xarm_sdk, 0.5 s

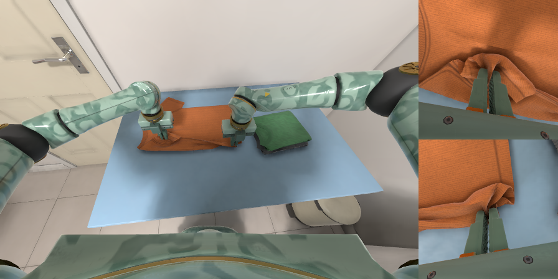R 468 -102 27, 1 0 -100, 9 -100 0, 5. L 498 189 30, -1 0 -100, 10 -100 0, 5. Base. Head 0 56. Camera 159 0 507, 56 0 -83, 0 -100 0
right.set_servo_cartesian([468.2, -101.7, 27.3, 179.7, -0.3, 5.2])
right.set_gripper_position(35)
left.set_servo_cartesian([497.5, 189.1, 29.7, 179.9, 0.5, 5.6])
left.set_gripper_position(39)
base.move(0.0, 0.0, 0.0)
head.move(0.0, 56.0)

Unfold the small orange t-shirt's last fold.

right.set_servo_cartesian([464.8, -102.4, 34.3, 179.7, -0.3, 5.2])
right.set_gripper_position(51)
left.set_servo_cartesian([480.4, 187.3, 49.0, 180.0, 0.3, 5.7])
left.set_gripper_position(50)
base.move(0.0, 0.1, 0.0)
head.move(0.1, 56.0)
